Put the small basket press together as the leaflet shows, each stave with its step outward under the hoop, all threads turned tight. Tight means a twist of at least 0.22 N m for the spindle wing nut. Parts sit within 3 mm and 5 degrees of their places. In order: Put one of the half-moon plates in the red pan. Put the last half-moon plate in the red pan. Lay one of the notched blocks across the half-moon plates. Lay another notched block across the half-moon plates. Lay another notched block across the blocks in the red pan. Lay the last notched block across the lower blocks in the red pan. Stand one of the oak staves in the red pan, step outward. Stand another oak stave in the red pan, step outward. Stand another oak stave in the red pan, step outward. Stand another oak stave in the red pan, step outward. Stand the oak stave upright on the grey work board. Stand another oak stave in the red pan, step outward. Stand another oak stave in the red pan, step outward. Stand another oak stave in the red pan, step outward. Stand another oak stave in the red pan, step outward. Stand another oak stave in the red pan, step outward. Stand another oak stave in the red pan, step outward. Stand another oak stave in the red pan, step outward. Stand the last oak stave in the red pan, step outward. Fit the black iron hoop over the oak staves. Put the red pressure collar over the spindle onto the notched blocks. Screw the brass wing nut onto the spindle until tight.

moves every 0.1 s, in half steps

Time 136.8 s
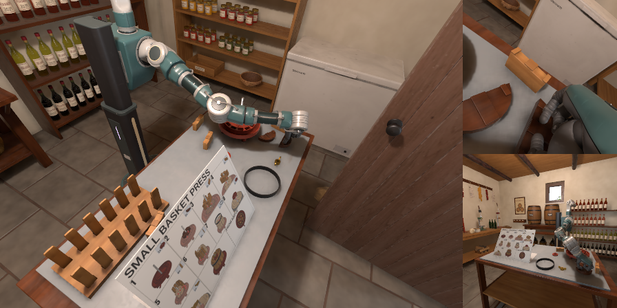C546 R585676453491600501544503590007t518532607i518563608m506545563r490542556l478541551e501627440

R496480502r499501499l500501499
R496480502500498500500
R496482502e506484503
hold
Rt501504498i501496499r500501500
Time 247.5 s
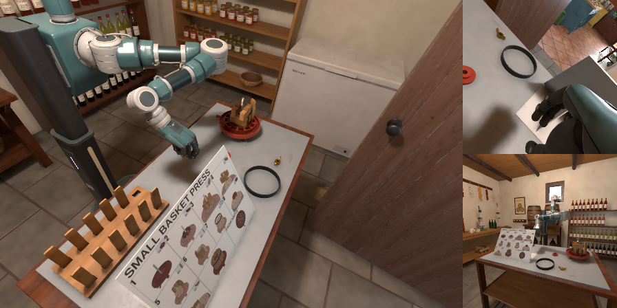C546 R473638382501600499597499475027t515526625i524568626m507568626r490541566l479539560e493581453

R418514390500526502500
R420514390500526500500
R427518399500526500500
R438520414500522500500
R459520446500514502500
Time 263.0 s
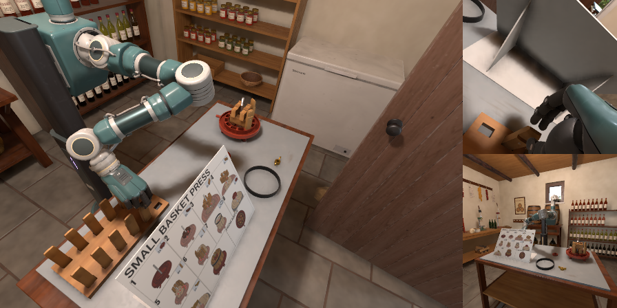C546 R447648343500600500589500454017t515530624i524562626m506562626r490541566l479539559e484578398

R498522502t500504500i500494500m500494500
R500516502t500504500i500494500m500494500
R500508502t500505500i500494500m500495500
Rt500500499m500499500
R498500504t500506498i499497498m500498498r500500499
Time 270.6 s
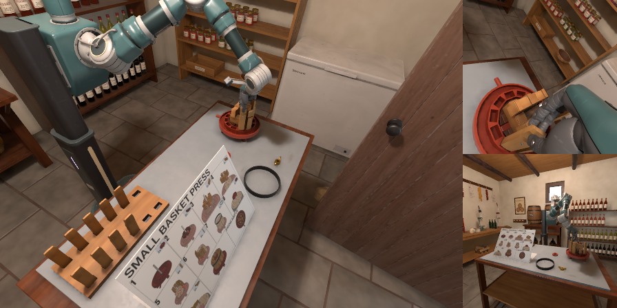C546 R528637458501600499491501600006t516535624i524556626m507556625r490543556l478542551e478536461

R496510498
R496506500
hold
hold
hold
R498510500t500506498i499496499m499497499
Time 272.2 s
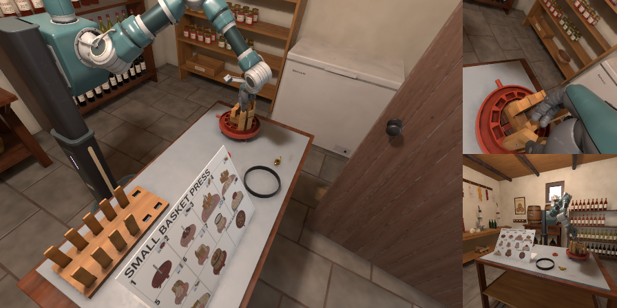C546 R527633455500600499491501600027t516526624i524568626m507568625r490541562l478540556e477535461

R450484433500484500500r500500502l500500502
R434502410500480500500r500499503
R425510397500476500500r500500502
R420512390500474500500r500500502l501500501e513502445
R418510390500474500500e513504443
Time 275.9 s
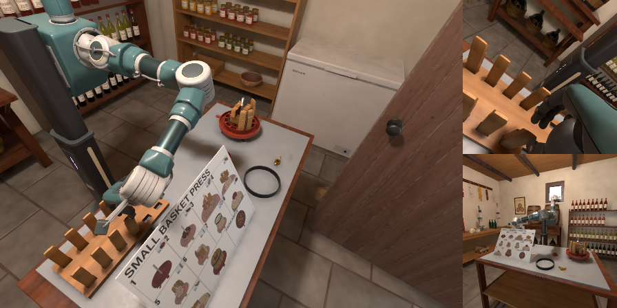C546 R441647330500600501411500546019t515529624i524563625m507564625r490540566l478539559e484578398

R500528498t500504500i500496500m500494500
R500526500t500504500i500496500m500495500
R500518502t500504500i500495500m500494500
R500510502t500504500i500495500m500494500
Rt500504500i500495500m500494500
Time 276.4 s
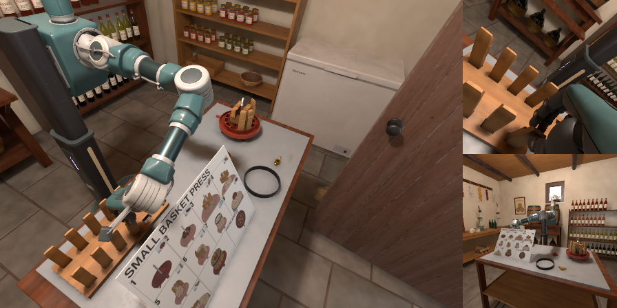C546 R441652330500600501411500546008t515533625i524557626m507556626r490540566l478539559e483581396

Rt500499500i500494500m500500499
Rt500504499i500499500m499498499
Rt501510497i499498498m499496497r500500498l501500499
Rt501515495i499496497m499493497r500500497l501500497
R498496504t502514495i499494497
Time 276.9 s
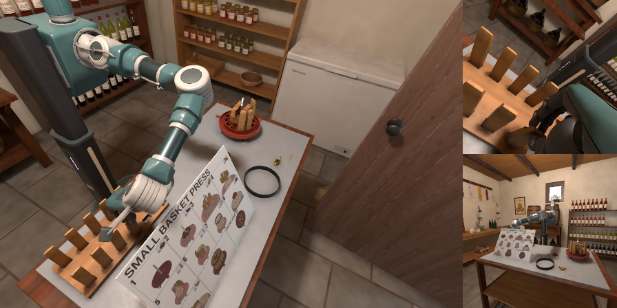C546 R441652330500600501411500546006t515535624i524556625m506555625r490540564l479539558e483581396

R498486504t501513496r500500497l501500497
R500472504m500493497r500500497l501501497
R500460502i498494498
R500458504498498500500r500500497l500500498
R501466506l500500498
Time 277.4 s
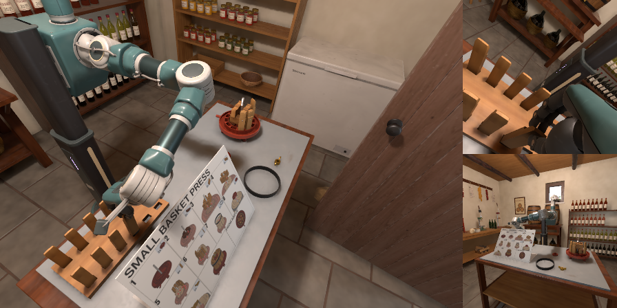C546 R441644330500600500411500546006t515535624i524556625m507555625r490540560l479540554e484578398

R510472521500494500500r500501497l500500498
R526468547502484500500
R543464574500476500500
R557464596500468500500r500501499l500501499
R566466609500462500500
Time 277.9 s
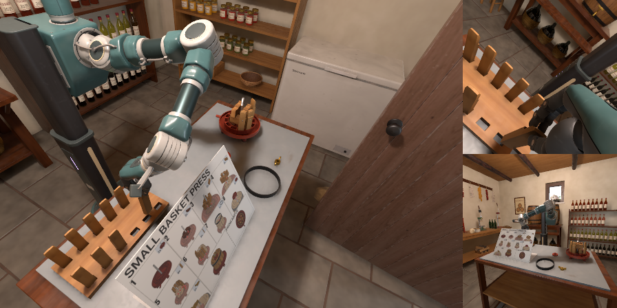C546 R451636347500600500404500527006t515535624i524556625m507555625r490541557l479540552e487557413

R570468611500460500500
R568468611500462502500r499501499l500501499
R568470611502462502500
R568470609502462500500
R566470609502462500500
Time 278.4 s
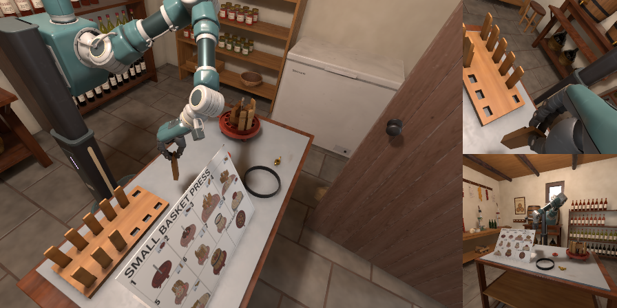C546 R470628377499600500400499491006t515535624i524556625m507555625r490542556l478542551e482538447

R566468609500462500500
R566468609500462500500
R566470609502462500500
R566470607502462498500
R566470607502462498500
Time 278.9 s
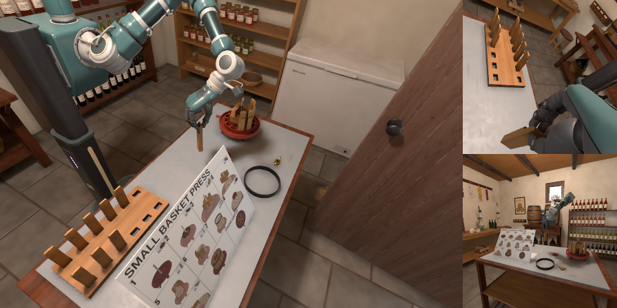C546 R488620406499600499410499456006t515535624i524556625m507555625r490542556l478542551e469532475

R566468607502462500500
R566468607502462500500
R566470607502462500500
R566470607502462500500
R566470607502462500500
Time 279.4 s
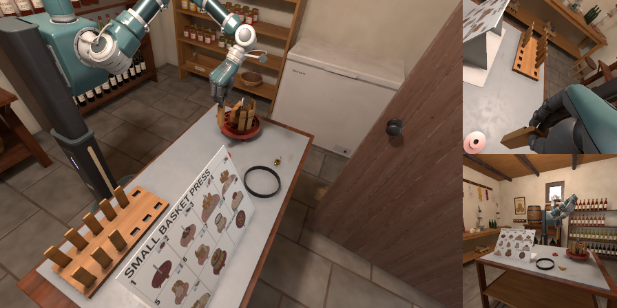C546 R504613433498600499428498430006t515535624i524556625m507555625r490542556l478542551e456533490

R564468606502462498500e480506522
R563470602500462498500e488508517
R552474587500468500500
R536482562502478500500
R519490534502488498500
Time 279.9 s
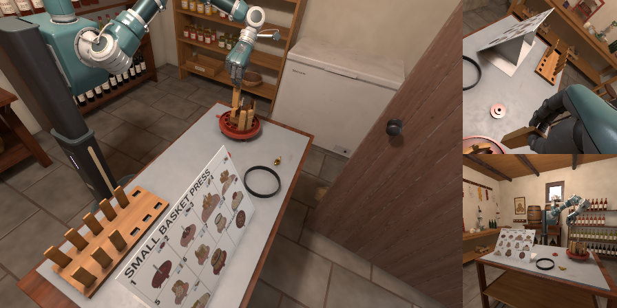C546 R519607457498600499452498412006t515535624i524556625m507555625r490542556l478542551e453535495

R505494511502494498500
hold
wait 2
R498500500
hold
R498508500
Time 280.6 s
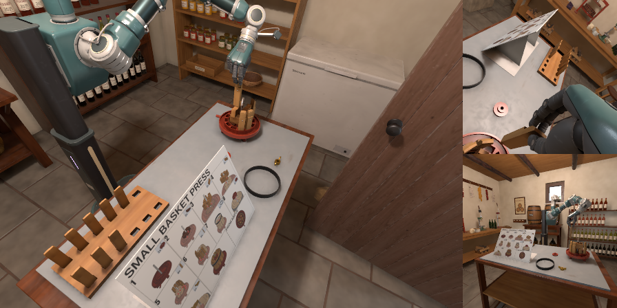C546 R521606459499600500455499411006t515535624i524556625m507555625r490542556l478542551e452535495

R498520498500498502500
R500554498
R500588498502496502500
R500608500
R498606500
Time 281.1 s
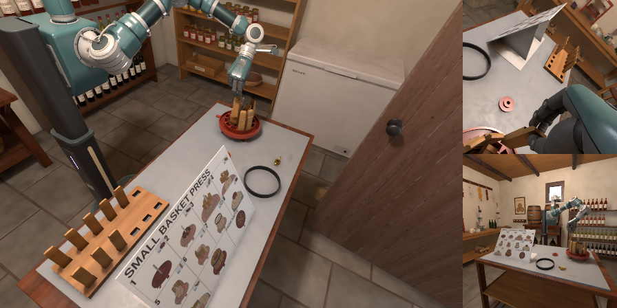C546 R521620459497600500457499410006t515535624i524556625m507555625r490542556l478542551e457543497

R496580500
R494548497e518526500
R494518497e513510495
R496504498
R498498500
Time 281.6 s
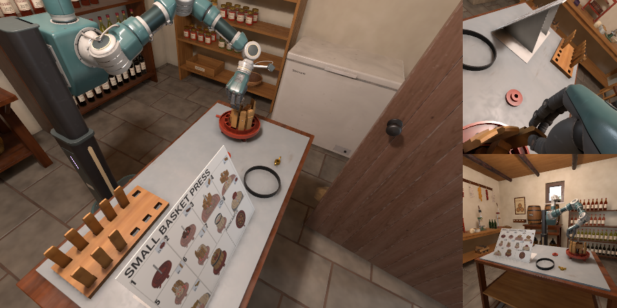C546 R521636459497600500457499410006t515535624i524556625m507555625r490542556l478542551e460549498

hold
hold
hold
R496496498
R494496497
hold
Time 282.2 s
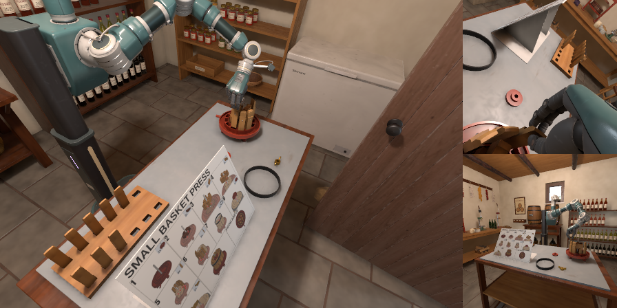C546 R521636459497600500457499410006t515535624i524556625m507555625r490542556l478542551e460549498

R496498498t500512496m499492496r500501499
hold
hold
R496502500
R494506499
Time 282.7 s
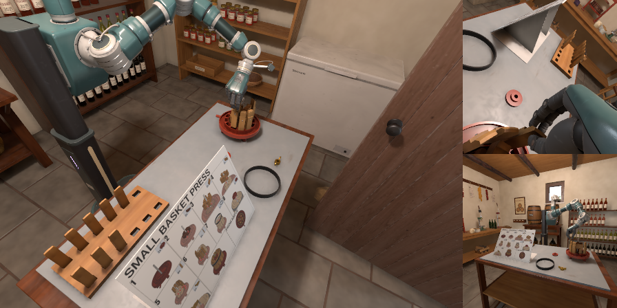C546 R521636458497600500457499410006t515535624i524556625m506555625r490543556l478542551e460549498

R496508500
R498506498
R498508498
R496510500
hold
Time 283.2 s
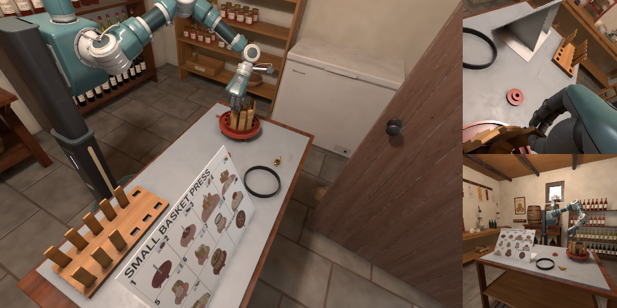C546 R521639458497600500457499410006t515535624i524555625m506555625r490543556l478542551e461550499

R496502500
hold
hold
R496510498500500502500t500509497i499495498m500494497
R496520498t500503499i500498499m500498499
R498518500t500499500i500501500m500501500
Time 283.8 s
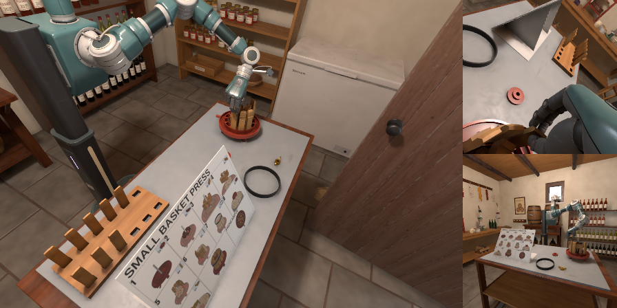C546 R520641458496600500457498410006t515534624i524555625m507555625r490543556l478542551e462552499

R498508500t500499500i500502500
Rt500499500i500502500m500502500
R496496498t500498500i500503500m500502500
R496488498t500495500i500507500m500507500r500499501l500499501
R496478498t500492500i500510500m500511500r500499502
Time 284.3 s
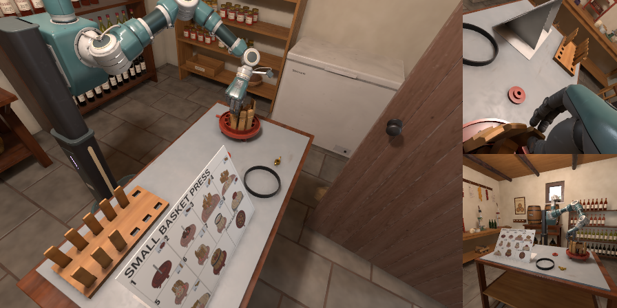C546 R521642458496600500457498410012t515532624i524559625m507558626r490543556l478542551e462552499

R494460497t500495500r500499505l500499504
R491448493500504500500t500497500r500499504l501499504
R474460474500512500500r500499507l501499506
R454480452500520500500
R434498430500530500500r500499505l500499504
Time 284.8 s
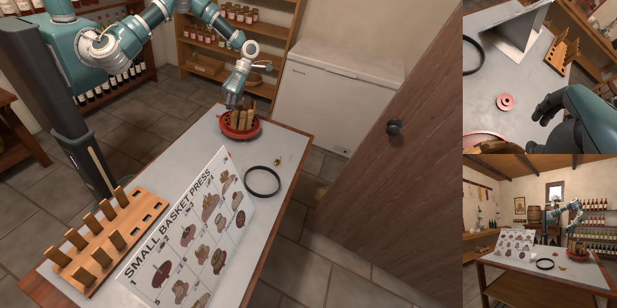C546 R517633455496600501452498413028t515525624i524568625m507569626r490541563l479540557e459545497

R419506416498538500500r500500502l500500502
R412510408498540500500r500500501e515480473
R410508407500540500500
R410508407500540500500
R410508407498542500500
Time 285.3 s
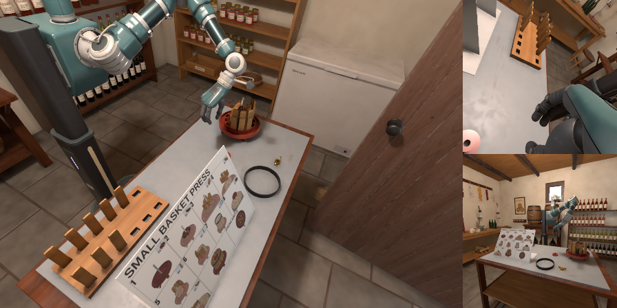C546 R494635429497600502422499437028t515525624i524568625m507569626r490540566l478539559e463540490

R412508408498542500500
R412508408498540500500
R410508407500540500500
R410508407500540500500
R412508408498542500500
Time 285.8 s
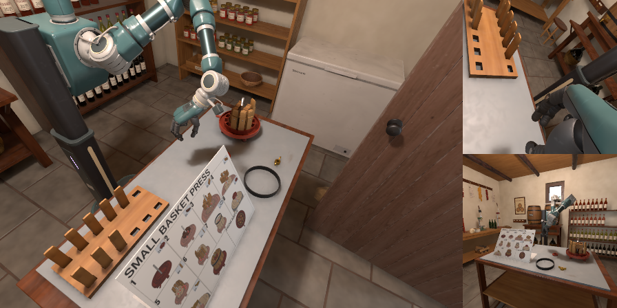C546 R471637404499600502404499471028t515525624i524568625m507569626r490540566l478539559e474539473

R412508408498542500500
R410508409498540500500
R410508407498540500500
R412508408498540500500
R412510408498540500500
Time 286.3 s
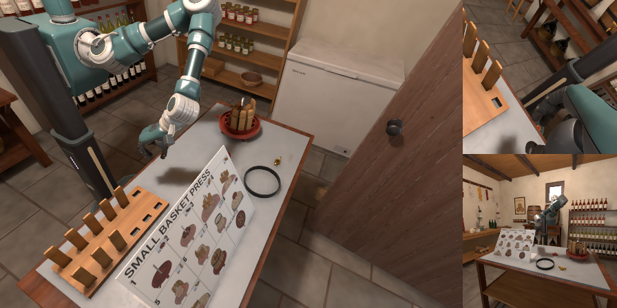C546 R449640379500600502400500508028t515525624i524568625m507569626r490540566l478539559e486544444

R412510408498540502500
R412510410498540502500
R419512418498536500500
R432516431498532500500
R456516456498520500500
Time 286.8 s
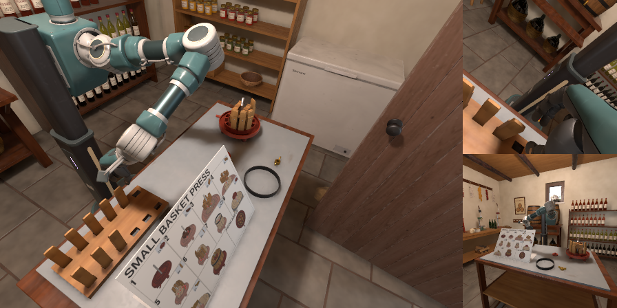C546 R428643356500600501409500542028t515525624i524568625m507569626r490540566l478539559e488562412

R476514480498510500500
R490506495
R498502502
hold
hold
